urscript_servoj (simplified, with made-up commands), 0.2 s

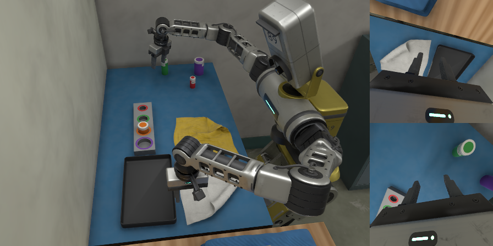R joints 104 80 -95 75 -98 92 -137, 425 -589 919, 12 -16 -98, -75 -66 2, 61. L joints 127 46 -123 101 -64 79 -48, 443 220 939, 0 -5 -100, 100 -6 0, 42. Torso joints 307. Base. Camera 555 768 1724, -14 -74 -66, -98 19 0
right: servoj([1.8193, 1.3977, -1.6596, 1.3128, -1.7159, 1.5993, -2.3983])
right: rq_move(115)
left: servoj([2.2164, 0.7969, -2.1529, 1.7616, -1.1143, 1.3772, -0.8355])
left: rq_move(158)
set_torso([0.307])
set_base([0.000, 0.000, 0.0000])

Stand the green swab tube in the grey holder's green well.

right: servoj([1.8089, 1.4188, -1.6418, 1.1905, -1.7530, 1.5764, -2.4642])
